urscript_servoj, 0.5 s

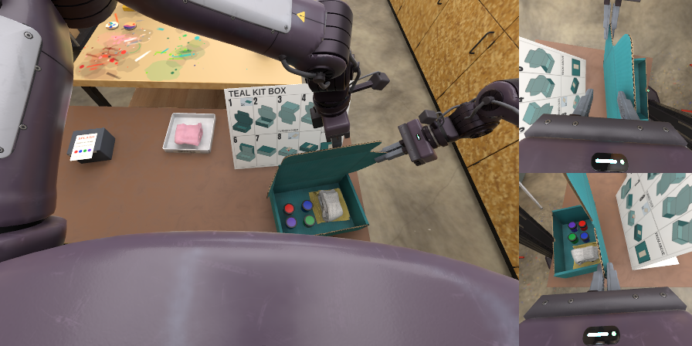R joints 84 71 -103 82 -64 40 9, 458 -338 204, -4 65 -76, 100 8 1, 5. L joints 117 -4 -117 89 -39 23 -72, 445 -174 305, 2 -34 -94, -100 -8 0, 45. Torso joints 830. Base. Camera 119 -1 740, 45 2 -89, 5 -100 0
servoj([1.4580, 1.2402, -1.7935, 1.4298, -1.1240, 0.7063, 0.1508]) # right
rq_move(244) # right
servoj([2.0435, -0.0762, -2.0474, 1.5516, -0.6831, 0.3986, -1.2650]) # left
rq_move(151) # left
set_torso([0.830])
set_base([0.000, 0.000, 0.0000])

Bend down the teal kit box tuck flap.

servoj([1.4638, 1.2348, -1.7952, 1.4232, -1.1381, 0.7027, 0.1607]) # right
rq_move(255) # right
servoj([2.0575, -0.1725, -2.0605, 1.3168, -0.7075, 0.5573, -1.3318]) # left
rq_move(149) # left
set_base([0.000, 0.000, -0.0002])
